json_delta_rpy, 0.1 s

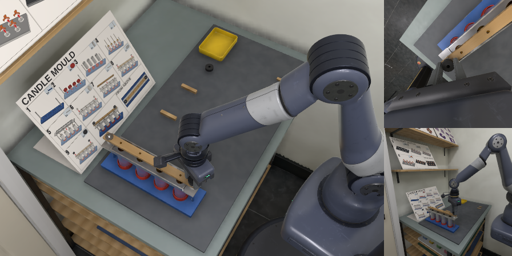R 409 230 159, 0 1 -100, 96 -30 0, 28. Base. Camera 102 642 1166, 34 -44 -83, -79 -62 1

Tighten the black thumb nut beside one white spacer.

{"arm": {"position": {"x": 0.1, "y": -0.7, "z": -0.1}, "rotation": {"roll": 0.1, "pitch": -0.2, "yaw": -0.6}, "grip": 0.39}}
